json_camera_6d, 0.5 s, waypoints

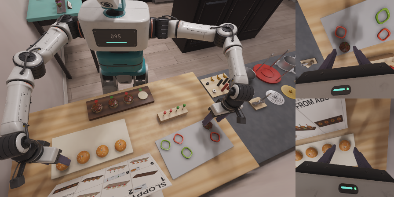R -382 269 603, -5 54 84, -100 -6 -2, 74. L 333 118 743, -5 54 84, -96 19 -18, 70. Base. Camera 736, 5 -54 -84
{"right": {"position": [-0.382, 0.269, 0.603], "rotation": [-0.037, 0.837, -0.545, -0.998, -0.058, -0.022], "gripper": 0.074}, "left": {"position": [0.333, 0.118, 0.743], "rotation": [0.259, 0.818, -0.513, -0.964, 0.190, -0.184], "gripper": 0.070}, "base": [0.000, 0.000, 0.000]}

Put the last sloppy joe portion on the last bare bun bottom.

{"right": {"position": [-0.382, 0.269, 0.603], "rotation": [-0.037, 0.837, -0.545, -0.998, -0.058, -0.022], "gripper": 0.074}, "left": {"position": [0.332, 0.141, 0.778], "rotation": [0.260, 0.817, -0.515, -0.964, 0.191, -0.184], "gripper": 0.070}, "base": [0.000, 0.000, 0.000]}
